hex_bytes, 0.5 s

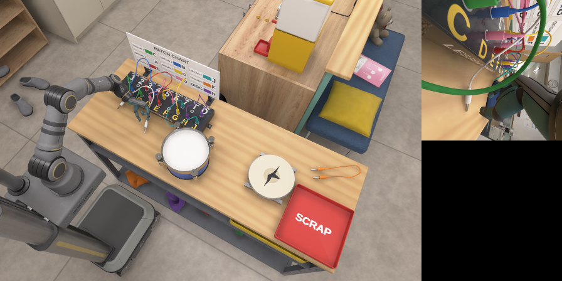R -330 1198 725, 10 71 -70, 99 0 15, 14, tips 13 21 104, 13 58 106, 5 36 63. Base. Camera 1259, 0 89 45, 100 0 0

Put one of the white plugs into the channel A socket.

8968088EE951AB69B8D50800800800800800800800800800800800800
